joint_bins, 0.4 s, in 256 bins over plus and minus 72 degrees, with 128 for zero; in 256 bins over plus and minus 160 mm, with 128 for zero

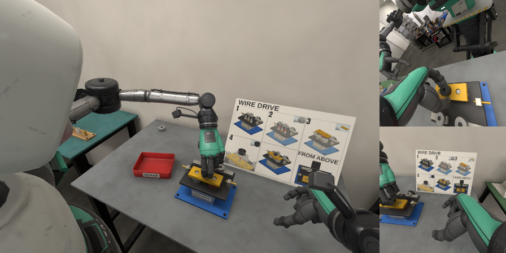R joints 89 80 -90 125 86 -37 48, 454 -159 180, -8 55 -83, 99 14 0, 43, tips 15 7 125, 15 87 126, 6 44 75, -10 41 66, -21 39 60. L joints 96 38 -96 85 129 -80 -90, 449 86 138, 1 -3 -100, 65 76 -2, 35, tips 15 -22 124, 24 -72 125, 6 -71 125, -10 -40 66, -21 -39 59. Torso joints 285. Base. Camera 119 -194 569, 58 62 -52, 73 -69 -2

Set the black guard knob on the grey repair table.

128 128 128 128 128 128 128 115 128 128 128 128 128 128 128 128 128 128 128 128 128 128 128 132 101 122 108 117 88 60 91 128 128 128 128 128 127 128 128 128 128 128 128 128 128 128 127 128 128 128
